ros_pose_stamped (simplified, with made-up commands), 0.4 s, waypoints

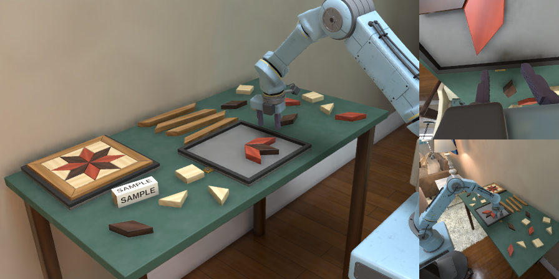R 628 -104 54, 0 -14 -99, 99 11 -2, 51. Base. Camera -182 957 659, 65 -62 -44, -70 -71 -4
pose: {position: {x: 0.6281, y: -0.1041, z: 0.0540}, orientation: {x: 0.665, y: 0.744, z: -0.053, w: 0.046}}
gripper: {position: 0.0511}
base: {forward: 0.0000, left: 0.0000, turn_left: 0.000}

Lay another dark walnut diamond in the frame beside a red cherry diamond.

pose: {position: {x: 0.6633, y: -0.2528, z: 0.0474}, orientation: {x: 0.574, y: 0.819, z: 0.000, w: -0.001}}
gripper: {position: 0.0517}
base: {forward: -0.0001, left: 0.0000, turn_left: 0.000}
